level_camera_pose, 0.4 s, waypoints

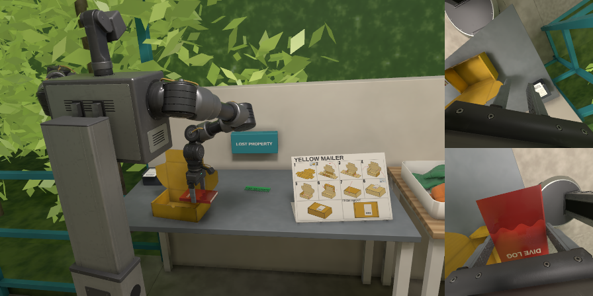R -162 698 1400, 0 100 1, -33 1 -95, 99. L -539 504 1602, 5 99 13, -56 -8 83, 32. Base. Camera 1624, -2 33 95, 100 8 0
R459675600500600501467501405099 L365626651505599513444492583032 B500500500

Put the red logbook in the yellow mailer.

R423665603500600500465500407089 L365626650505599513444492583032
